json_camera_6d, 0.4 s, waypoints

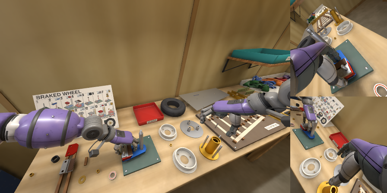R 276 117 380, 1 84 55, -68 -40 61, 74, tips 15 2 124, 24 91 125, 6 91 125, -10 40 66. L -92 268 484, -1 83 55, -95 16 -26, 62, tips 15 -8 125, 24 -85 126, 6 -85 126, -10 -40 64. Base. Head 1 33. Camera 1373, 0 -84 -54
{"right": {"position": [0.276, 0.117, 0.380], "rotation": [-0.729, 0.379, -0.570, -0.685, -0.397, 0.611], "gripper": 0.074, "thumb": [0.015, 0.002, 0.124], "index": [0.024, 0.091, 0.125], "middle": [0.006, 0.091, 0.125], "ring": [-0.010, 0.040, 0.066]}, "left": {"position": [-0.092, 0.268, 0.484], "rotation": [0.305, 0.528, -0.792, -0.952, 0.162, -0.258], "gripper": 0.062, "thumb": [0.015, -0.008, 0.125], "index": [0.024, -0.085, 0.126], "middle": [0.006, -0.085, 0.126], "ring": [-0.010, -0.040, 0.064]}, "base": [0.000, 0.000, 0.000], "head": [0.020, 0.573]}

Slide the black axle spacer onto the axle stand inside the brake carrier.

{"right": {"position": [0.276, 0.117, 0.380], "rotation": [-0.729, 0.379, -0.570, -0.685, -0.397, 0.611], "gripper": 0.075, "thumb": [0.015, 0.002, 0.124], "index": [0.024, 0.091, 0.125], "middle": [0.006, 0.091, 0.125], "ring": [-0.010, 0.040, 0.066]}, "left": {"position": [-0.092, 0.262, 0.479], "rotation": [0.304, 0.529, -0.792, -0.952, 0.162, -0.258], "gripper": 0.063, "thumb": [0.015, -0.008, 0.125], "index": [0.024, -0.085, 0.126], "middle": [0.006, -0.085, 0.126], "ring": [-0.010, -0.040, 0.066]}, "base": [0.000, 0.000, 0.000], "head": [0.022, 0.570]}
